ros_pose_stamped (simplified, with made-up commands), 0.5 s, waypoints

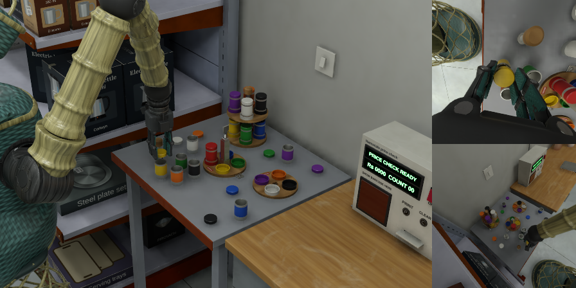R 552 -129 103, 0 0 -100, 95 -32 0, 38. Base. Camera -626 -1546 1223, 61 60 -51, 70 -71 1
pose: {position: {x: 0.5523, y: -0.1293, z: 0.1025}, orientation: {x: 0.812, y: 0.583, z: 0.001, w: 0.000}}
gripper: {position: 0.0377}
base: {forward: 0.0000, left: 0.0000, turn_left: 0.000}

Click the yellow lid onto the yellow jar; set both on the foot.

pose: {position: {x: 0.5497, y: -0.1311, z: 0.0643}, orientation: {x: 0.812, y: 0.583, z: -0.001, w: 0.002}}
gripper: {position: 0.0003}
base: {forward: -0.0001, left: 0.0000, turn_left: 0.000}
